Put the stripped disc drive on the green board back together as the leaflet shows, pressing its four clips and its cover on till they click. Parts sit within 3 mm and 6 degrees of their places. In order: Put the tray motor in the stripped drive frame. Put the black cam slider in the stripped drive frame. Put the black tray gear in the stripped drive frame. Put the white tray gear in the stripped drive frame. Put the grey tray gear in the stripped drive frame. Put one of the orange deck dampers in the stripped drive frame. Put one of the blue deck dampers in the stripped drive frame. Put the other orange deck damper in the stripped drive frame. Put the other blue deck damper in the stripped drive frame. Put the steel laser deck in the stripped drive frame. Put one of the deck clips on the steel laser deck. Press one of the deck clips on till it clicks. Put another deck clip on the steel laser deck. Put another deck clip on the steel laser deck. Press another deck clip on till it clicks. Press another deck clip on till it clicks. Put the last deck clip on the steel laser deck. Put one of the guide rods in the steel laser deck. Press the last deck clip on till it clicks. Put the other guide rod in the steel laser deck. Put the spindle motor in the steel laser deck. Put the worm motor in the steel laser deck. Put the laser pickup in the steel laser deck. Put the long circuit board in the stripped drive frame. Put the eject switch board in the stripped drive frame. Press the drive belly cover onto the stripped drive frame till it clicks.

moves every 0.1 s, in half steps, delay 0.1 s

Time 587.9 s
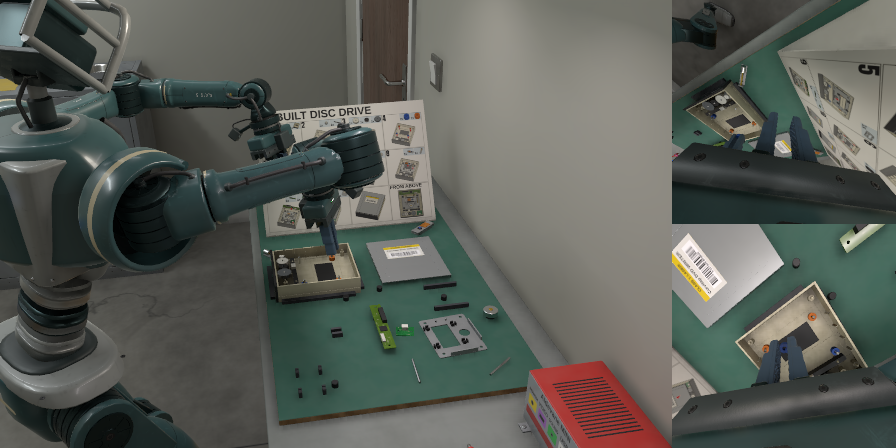C528 R493674545517598496478500402011e505595480 L470655588526595484552500585019e380603603

R440504523501464503500
R446512520501466503500
R460516517500472500500
R473516511500478500500
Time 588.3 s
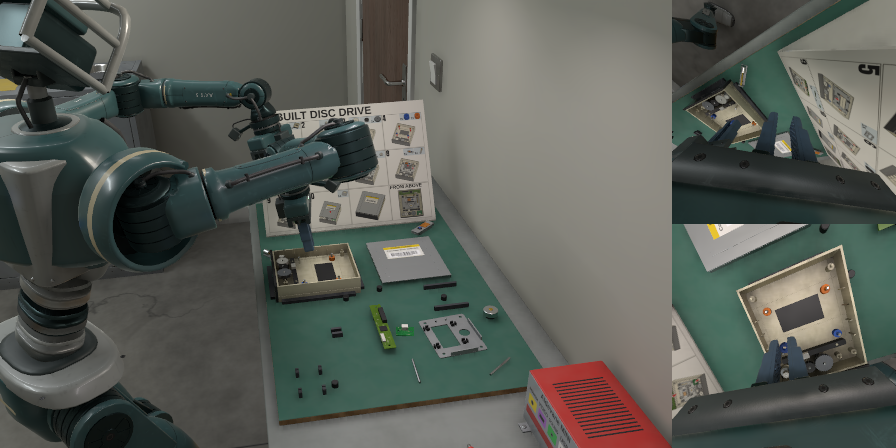C528 R481675550517599500505500400011e503595486 L470654588526595484552500585019e380603603

R488510504
hold
R500500500
hold
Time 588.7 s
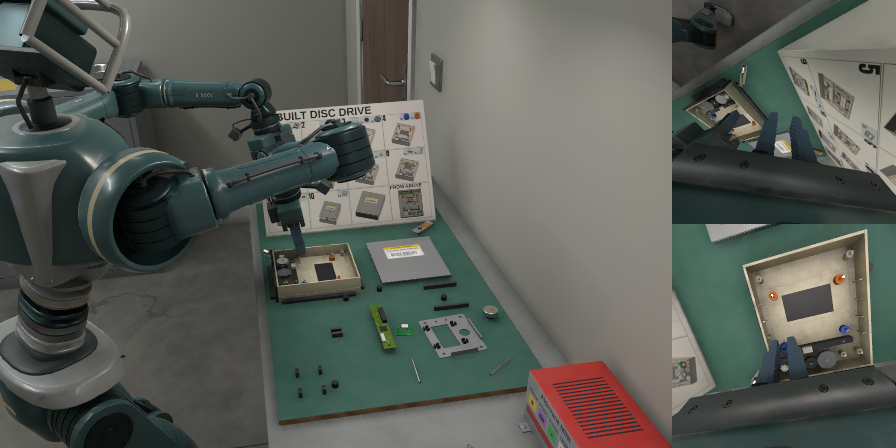C528 R478677551517599502514500401011e503596489 L470655588526595484552500585019e380603603

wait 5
R500506500501498498500
R499510502
R497516501
R500516500
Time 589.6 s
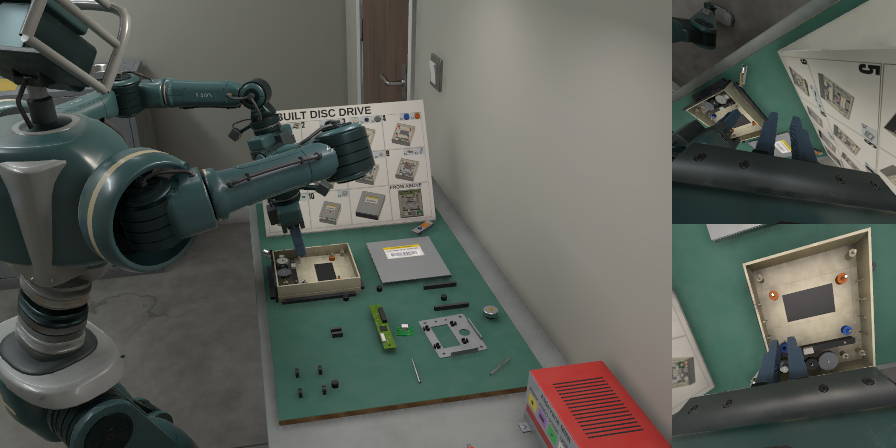C528 R478678551517598503515500401011e502597489 L470655588526595484552500585019e380603603

R500514500
R500510500
R498514499
R500522500
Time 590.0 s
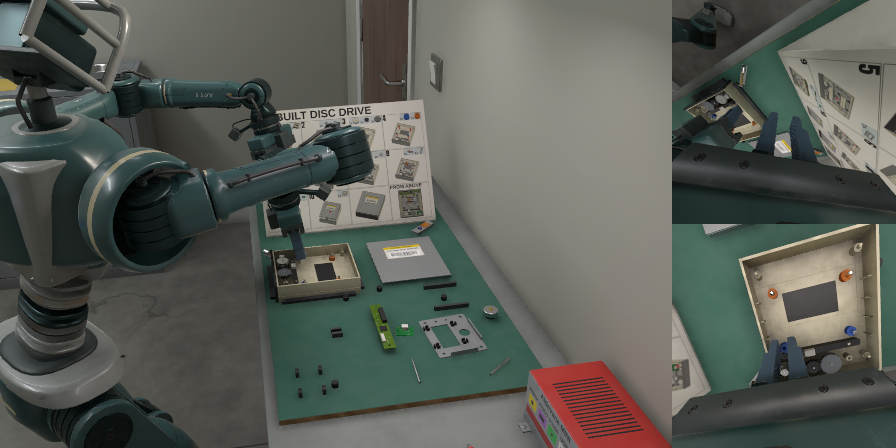C528 R477681551517598503515500401011e502598490 L470654588526595484552500585019e380603603

R500520500
R500512500
hold
R500502500
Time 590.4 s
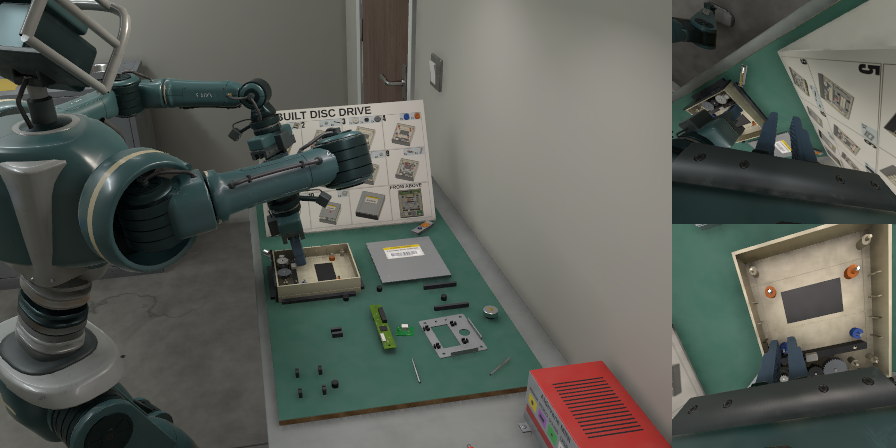C528 R477685551517598503515500401011e502600490 L470655588526595484552500585019e380603603

hold
R500500500
R500500500500500500510
R500500500500500500504
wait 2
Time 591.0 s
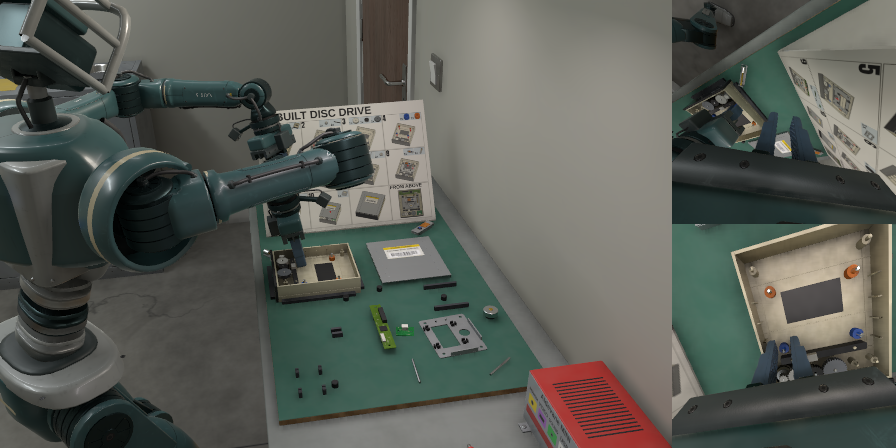C528 R477685551517598503515500401018e502600490 L470654588526595484552500585019e380603603

hold
hold
R500486500
R502470501
R502458501e500472493
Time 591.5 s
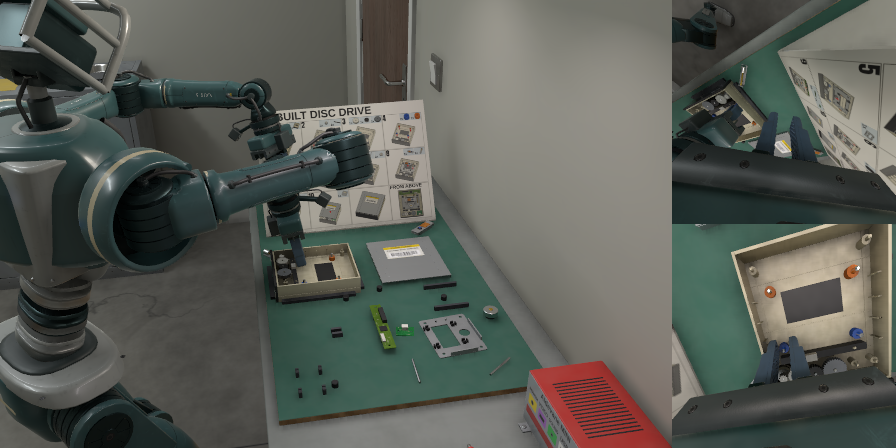C528 R477684551517598503515500401015e502600490 L470655588526595484552500585019e380603603

R503458495e503468485
R527458477498498506500
R553462456498498511540
R573478440497498515540
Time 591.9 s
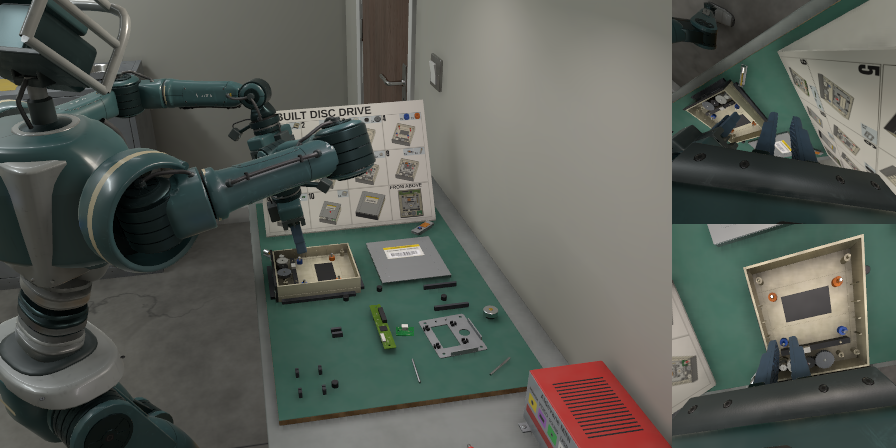C528 R479675550516599503516500401015e503594486 L470655588526595483552500585019e380603603

R579494434497498515540
R580502433497498515540
R580504433497498512532
R578504432497498512500
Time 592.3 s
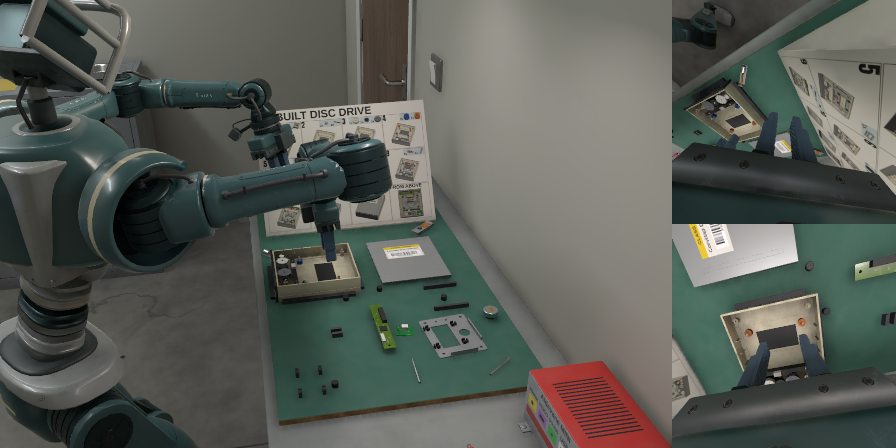C528 R495672537505600502517501401047e508596466 L470655588526595484552500585019e380603603

R578504432496498514500e500508431
R580502433497498515500e497508438
R581502434498498513500e495506449
R580504433497498512500
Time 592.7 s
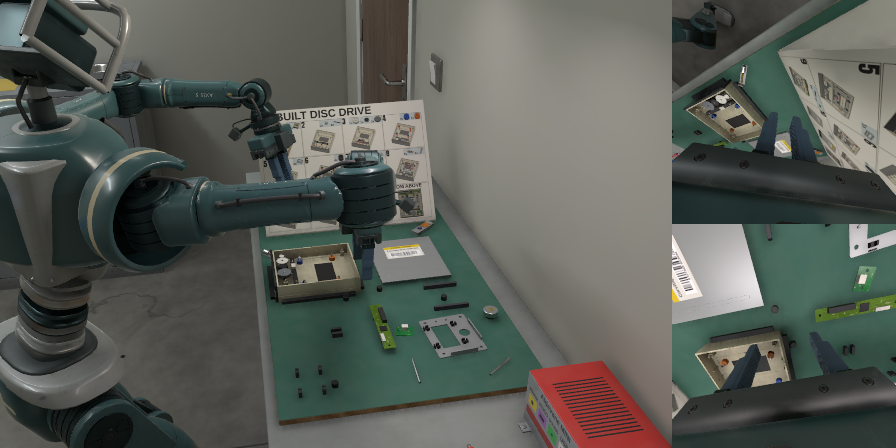C528 R512673523495600500518501402070e509598451 L470654588526595484552500585019e380603603

R580504433496496514500
R579504434496496514500
R578504432497498512500
R578502432497498512500
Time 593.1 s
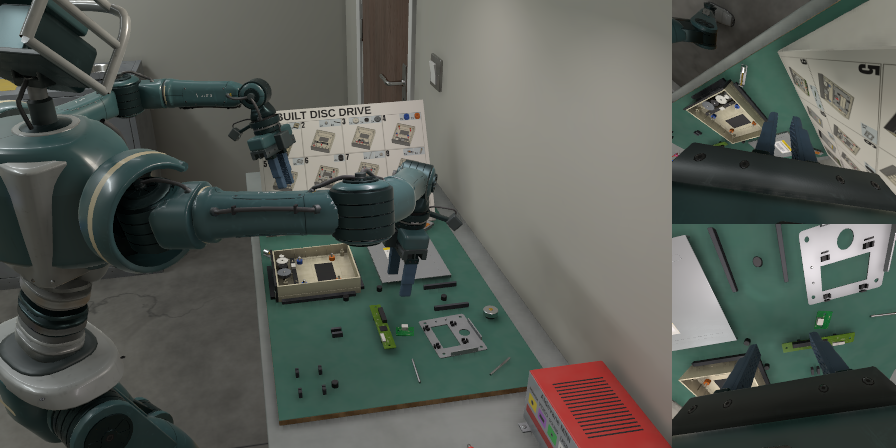C528 R529674509485599498520501402070e508601444 L470654588526595484552500585019e380603603

R577506433496498514500
R574516438496496514500
R567526446497496512500
R548532460499498509500
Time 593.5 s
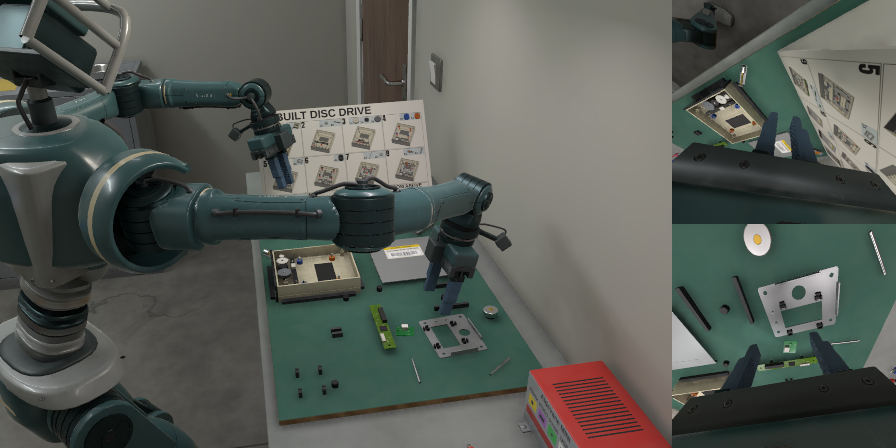C528 R545675495475597495522501402070e508604445 L470654588526595484552500585019e380603603

R529534478498500506500
R513524492
hold
R501500498
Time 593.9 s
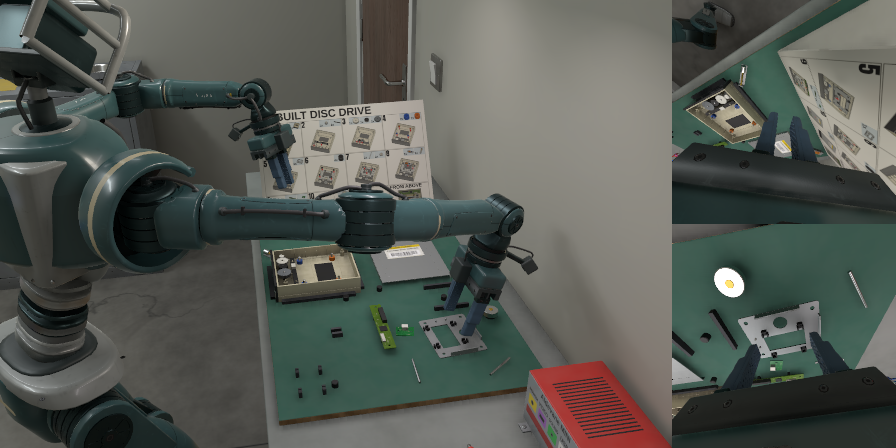C528 R552681490470595494523501403070e509608452 L470655588526595484552500585019e380603603

hold
hold
hold
hold
R497512501
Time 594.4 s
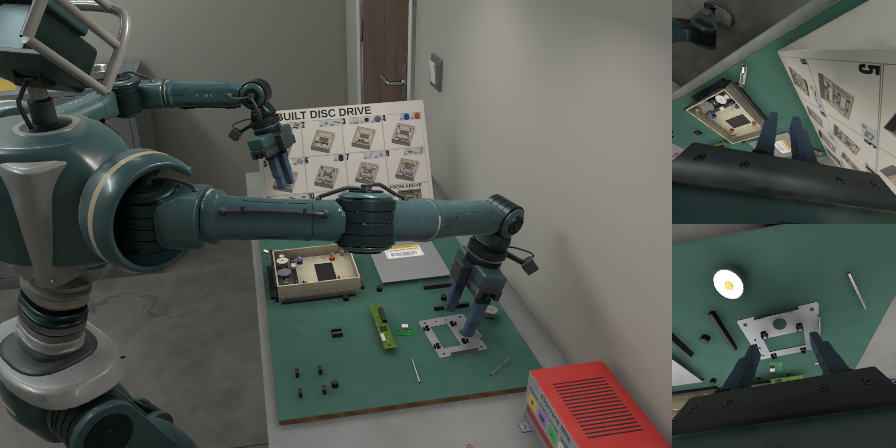C528 R552681489470595494523501403070e509608452 L470655588526595484552500585019e380603603

R497526501499498502500
R497530501
R499524502
R500514500
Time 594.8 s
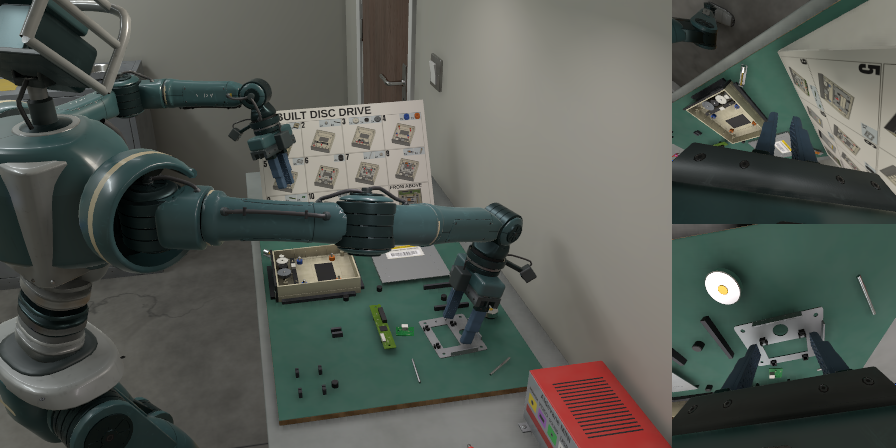C528 R552686489470595493523500403070e509610453 L470655588526595484552500585019e380603603

R500506500
hold
hold
R500502500500500500486
hold
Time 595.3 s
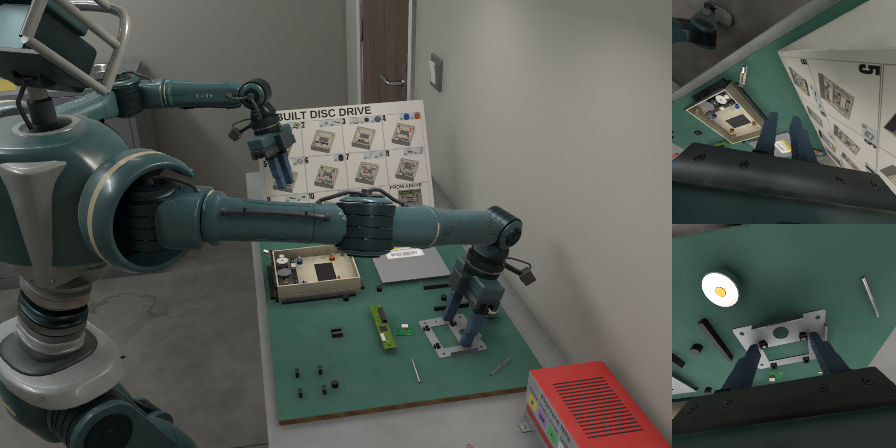C528 R552687489470595494523501403069e509611454 L470654588526595484552500585019e380603603

hold
hold
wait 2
R501486498
R500470500
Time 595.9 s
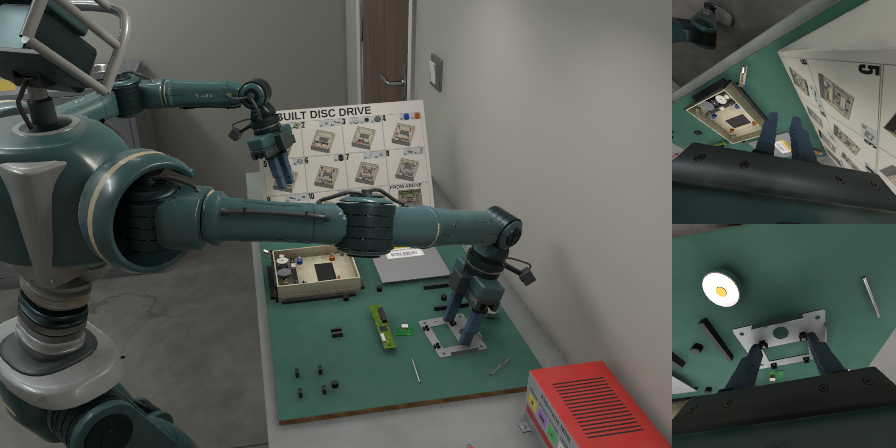C528 R552687490470595494524501403063e509611454 L470655588526595484552500585019e380603603

R494466506500488500500
R486472510500474500500e501478496
R481478514500466500500e500480500
R476480518500462500500e500482500
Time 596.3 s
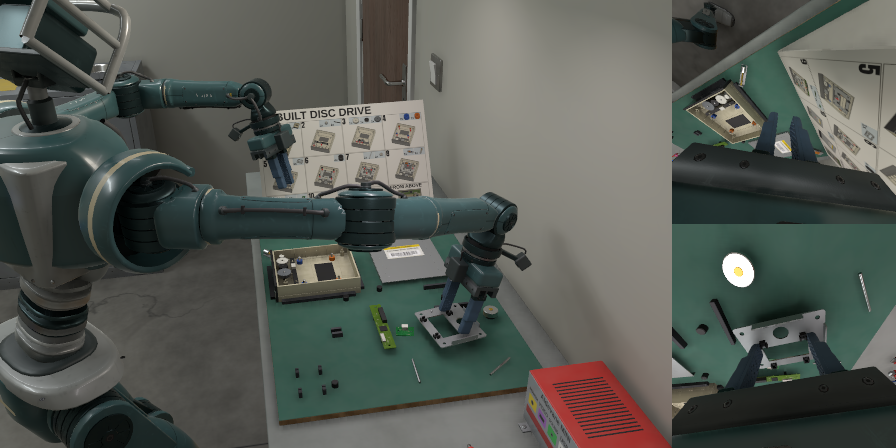C528 R550681490471595491532501405063e509608452 L470655588526595484552500585019e380603603

R472486520500460500500e500484500 L500500500
R471490522500460500500
R470494524499462502500
R469494525499462502500
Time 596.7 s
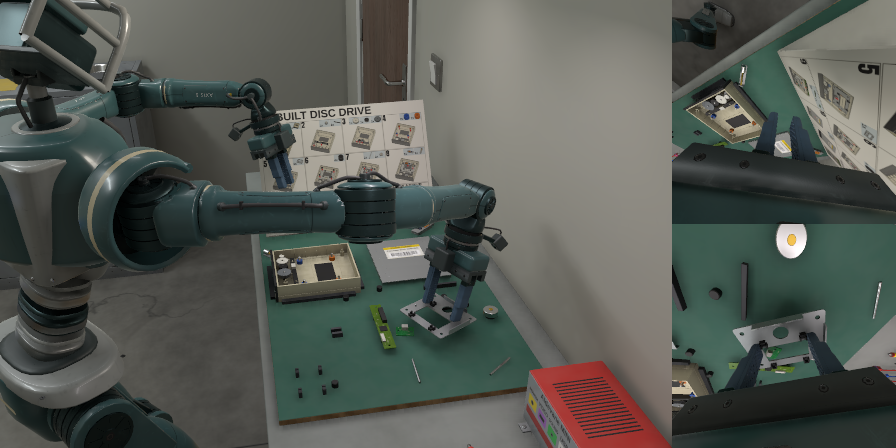C528 R544678495475595482560500420063e509604452 L470654588526595484552500585019e380603603

R469496525500462500500
R469496525502460501500
R469496525502460501500
R469496525500462500500
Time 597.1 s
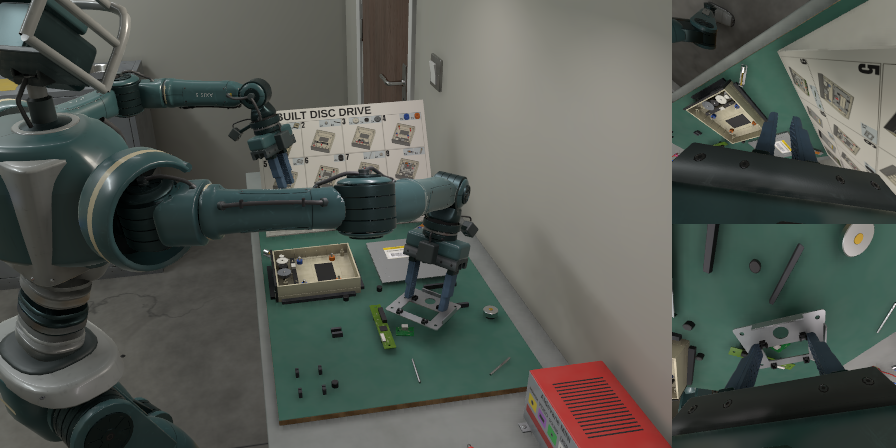C528 R538678500481595476580501440063e509603453 L470654588526595484552500585019e380603603

R469496525500462500500
R469498525500460500500
R469498525500460500500
R470498524500462500500
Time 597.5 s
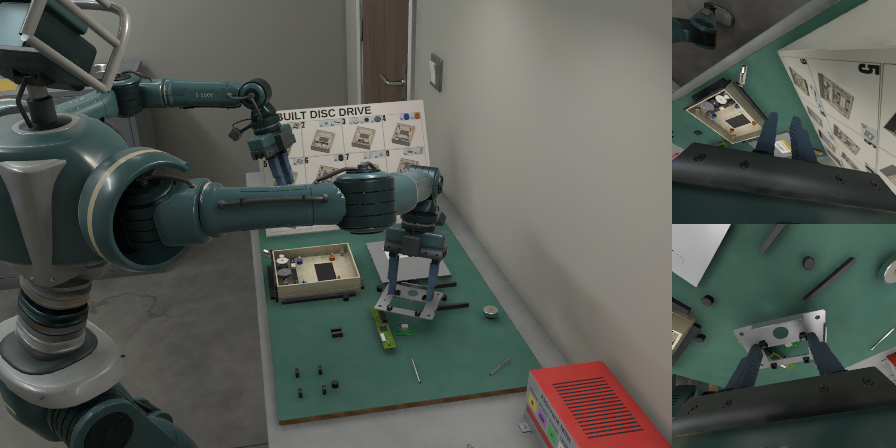C528 R531677505489595471594500466063e509602455 L470654588526595484552500585019e380603603

R470496524500462500500
R469496525499460502500
R469496525500460500500
R469498525500462500500e499488516
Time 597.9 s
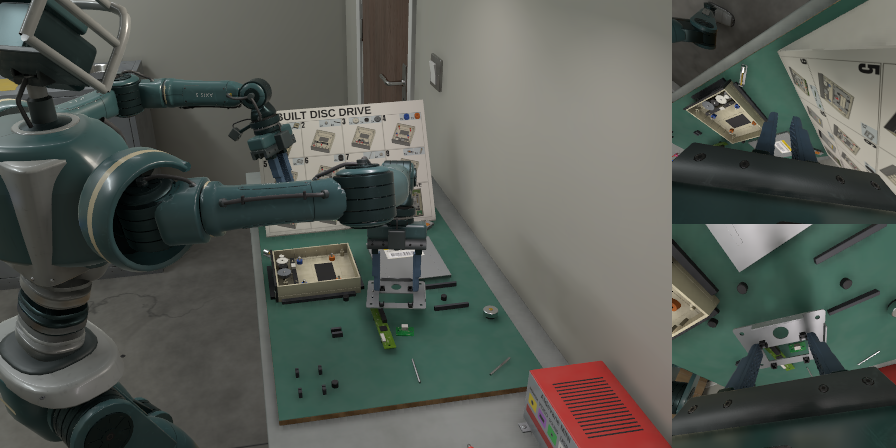C528 R525676510498595469600500494063e509601458 L470654588526595484552500585019e380603603

R469496525500462500500
R469496525500460500500
R469498522500460500500
R469498522500462500500
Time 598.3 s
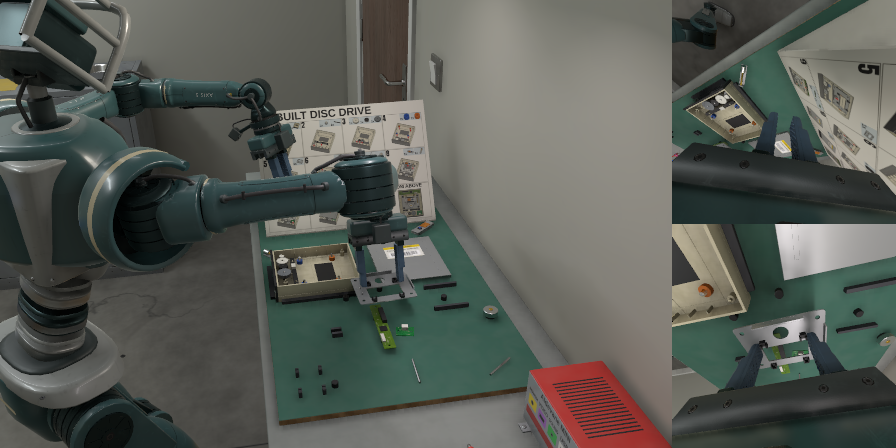C528 R518676515507595470597500523063e509599461 L470654588526595484552500585019e380603603

R469496525500462500500
R469496525499462502500
R469496525500460500500
R469496525500460500500
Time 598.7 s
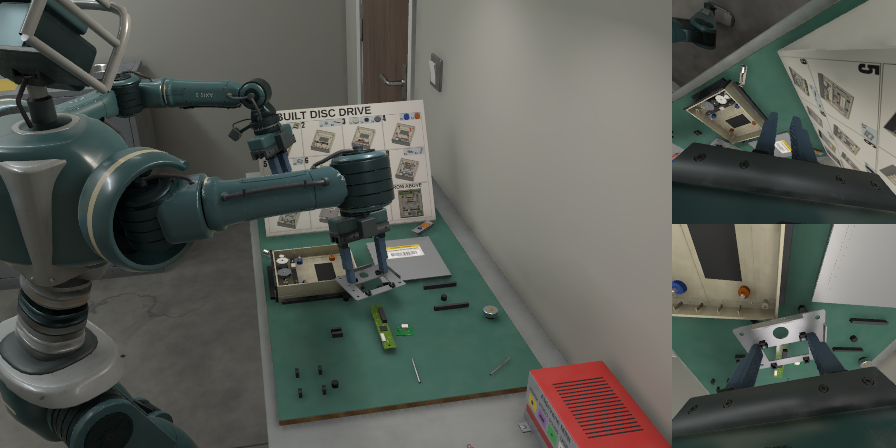C528 R512675520515595473587500549063e509598464 L470654588526595484552500585019e380603603

R469496525500462500500
R469496525500462500500
R470496524502462501500
R467496524502460501500e496490517
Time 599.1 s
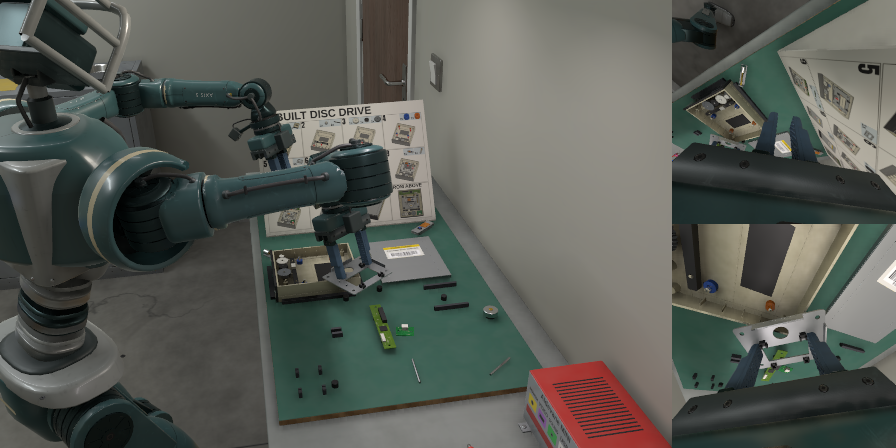C528 R505675526522595479570500572063e508597468 L470654588526595484552500585019e380603603

R469498525500460500500e495488523
R469498525500460500500
R470496524500462500500
R469496522500462500500
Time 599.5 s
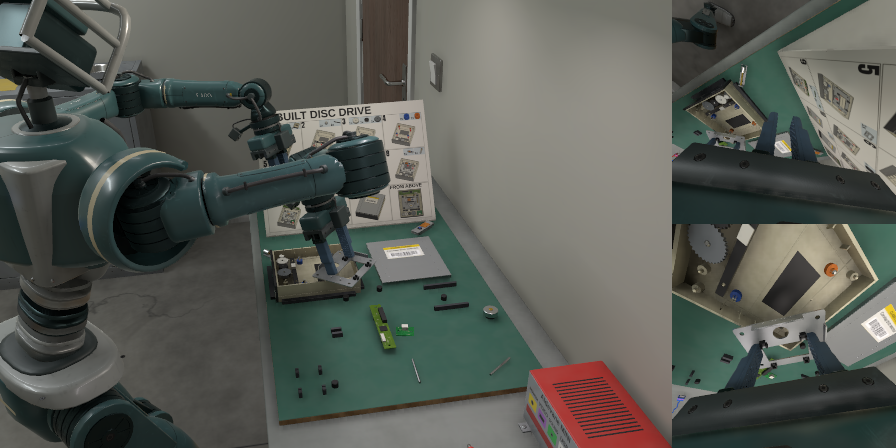C528 R499674530527595485549500587063e508595472 L470655588526595484552500585019e380603603

R469498525500462500500
R469500525500460500500
R469500525500460500500
R470502524500460500500
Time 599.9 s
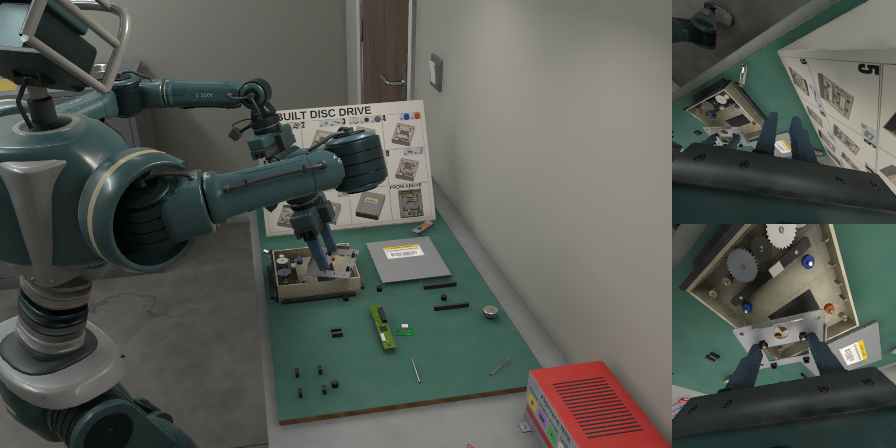C528 R492674536530595495519500598063e507595475 L470654588526595484552500585019e380603603

R471506522500462500500
R474512519500464500500
R481512514500472500500
R489508510500480500500
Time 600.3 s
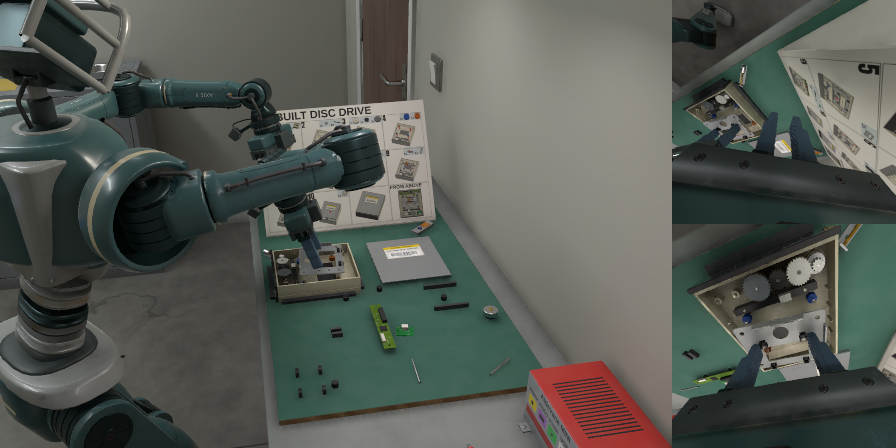C528 R486675540531595503492499600063e506595479 L470654588526595484552500585019e380603603

R492504505500488500500
R496502502
hold
hold
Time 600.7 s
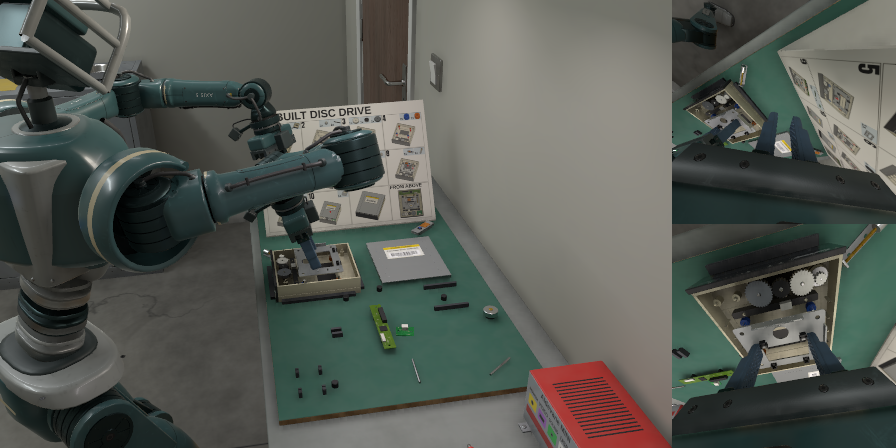C528 R485676541531595505485499599063e506596480 L470654588526595484552500585019e380603603

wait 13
R501504498499500502500
R501510498
R501514498
R500516500
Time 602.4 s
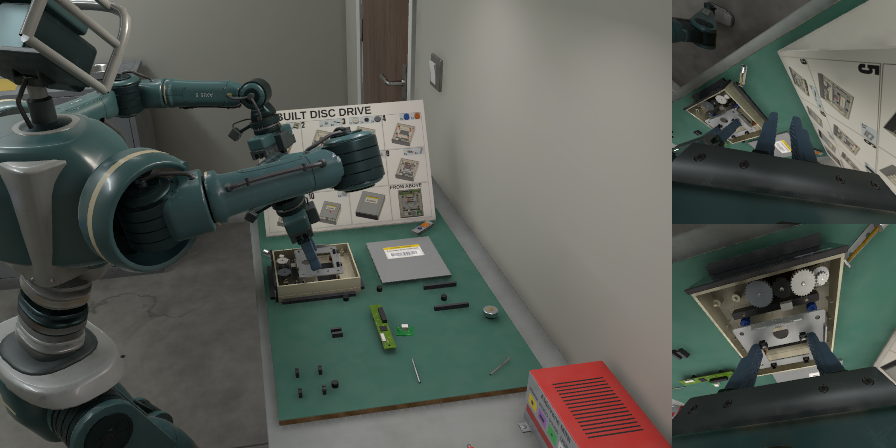C528 R485677541530595505485500599063e506596479 L470654588526595484552500585019e380603603

R500512500
R502508501
R502510501
R500514500
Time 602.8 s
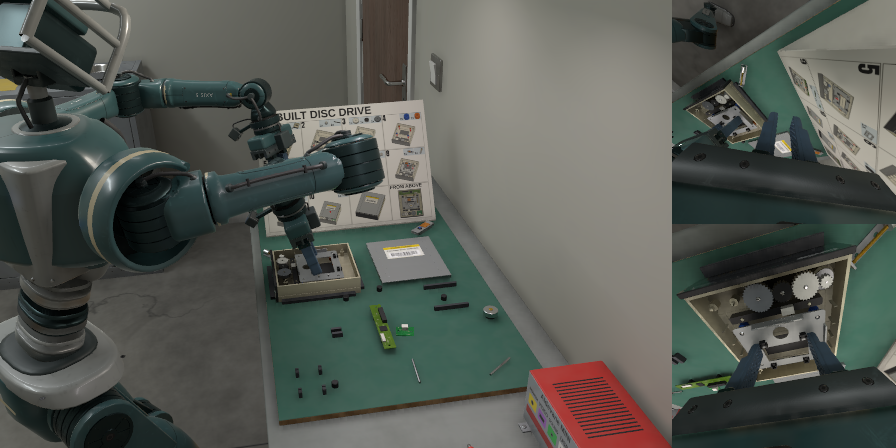C528 R486680541530595505485500599063e506598480 L470654588526595484552500585019e380603603

hold
R498502499
hold
hold
R500500500500500500510
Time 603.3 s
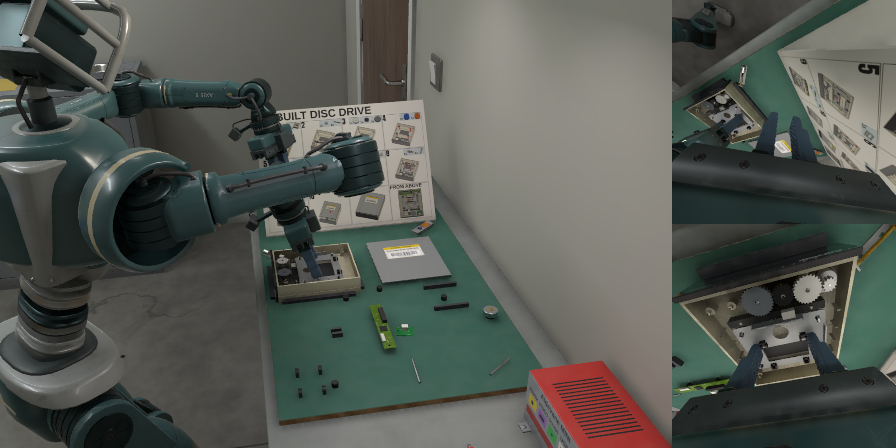C528 R485682541530595505485500599063e506599480 L470654588526595484552500585019e380603603

R500500500500500500503
hold
hold
hold
hold
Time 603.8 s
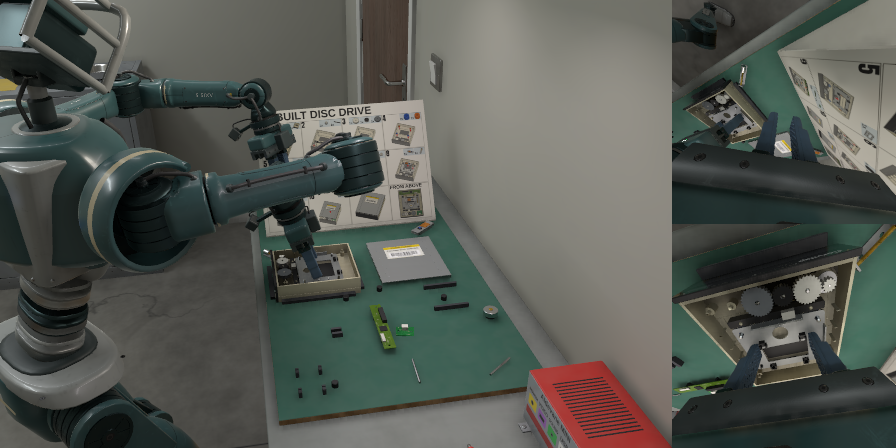C528 R485682541530595505485500599066e506599480 L470654588526595484552500585019e380603603

R500478500
R506456499499502502500e500472488
R530450491499512504500e506468466
R555460481499524509460
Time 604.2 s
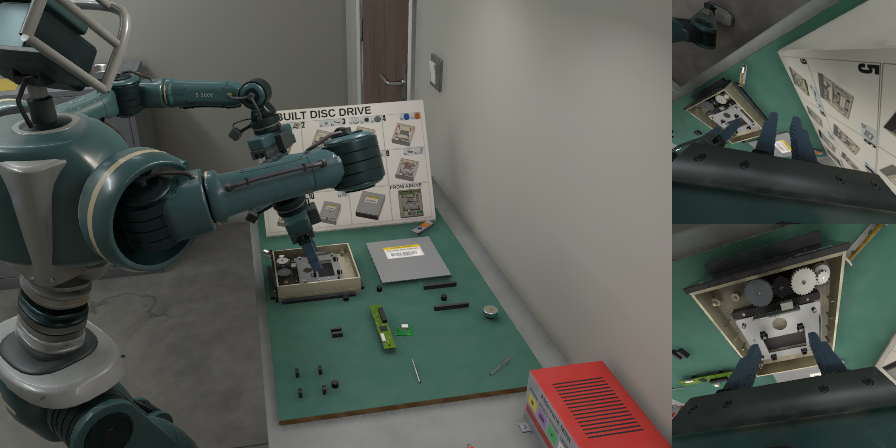C528 R486676540529596504486500599066e506596479 L470654588526595484552500585019e380603603

R578480472500530512460
R590494468500532512460
R595502464501534513466
R594504466502534511500
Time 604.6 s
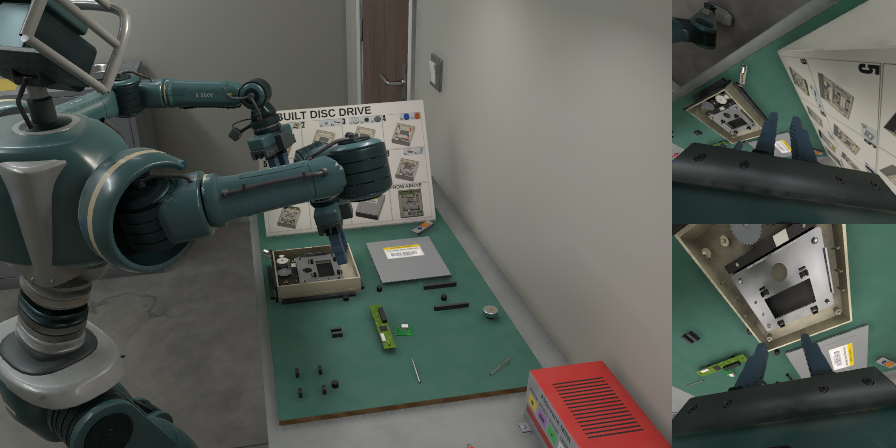C528 R503672535522598498508500600042e508595468 L470654588526595484552500585019e380603603

R594506466502534511500
R594506466502532511500
R596504467503532509500
R594504466503532509500e501508484
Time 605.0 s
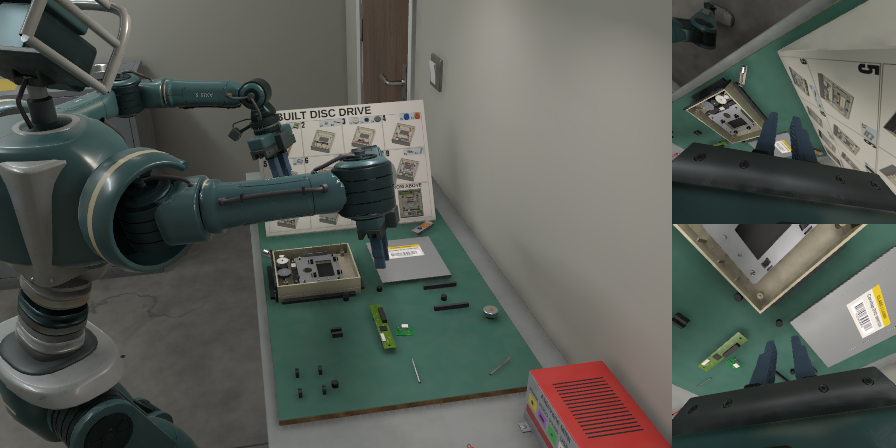C528 R523673528512599496532500595022e509598459 L470654588526595484552500585019e380603603

R593506468505534510500e499504490
R591508466506534509500
R585518469506532509500
R574530474506528509500
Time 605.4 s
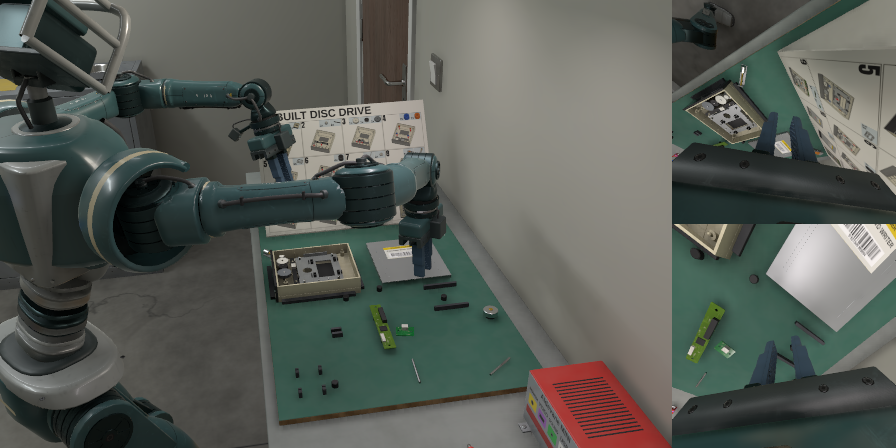C528 R542674521504600498554500584022e509600457 L470655588526595484552500585019e380603603

R549538484506522506500
R526536493503516502500
R508522498502510501500
R503508499
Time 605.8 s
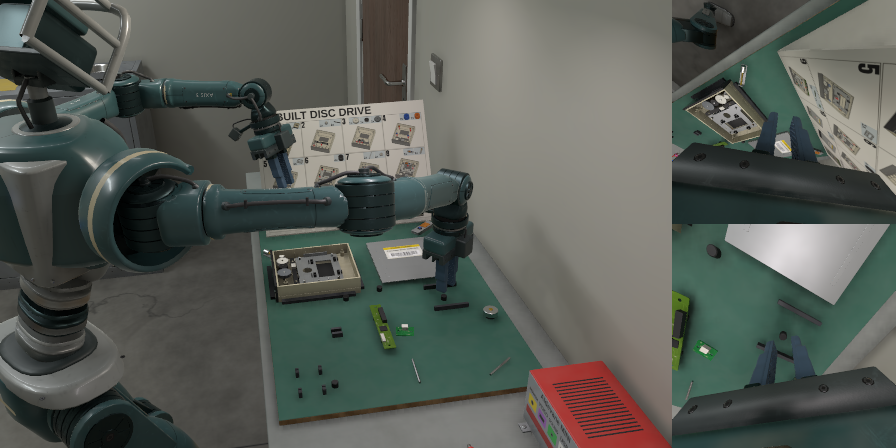C528 R551682518499600501566500575022e509605459 L470654588526595484552500585019e380603603

hold
hold
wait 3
R498512499
R497526498
